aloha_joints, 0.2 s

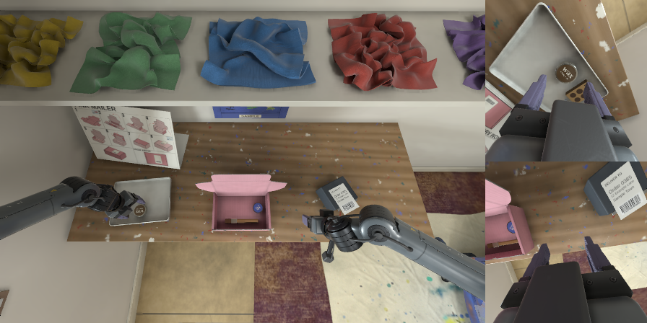R joints 10 64 -51 129 -56 -55 122, 288 -264 180, 27 1 -96, 1 -100 0, 70. L joints 62 66 -114 90 -40 -11 -24, 339 457 79, 0 0 -100, -71 70 0, 75. Torso joints 729. Base. Camera 216 0 936, 36 0 -93, 0 -100 0
[1.075, 1.153, -1.983, 1.564, -0.702, -0.191, -0.414, 0.79, 0.168, 1.115, -0.895, 2.254, -0.977, -0.959, 2.130, 0.75, 0.729, 0.000, 0.000, 0.000]

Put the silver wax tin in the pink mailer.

[1.031, 1.108, -1.985, 1.501, -0.658, -0.179, -0.421, 0.79, 0.168, 1.116, -0.895, 2.254, -0.977, -0.959, 2.130, 0.75, 0.729, 0.000, 0.000, 0.000]
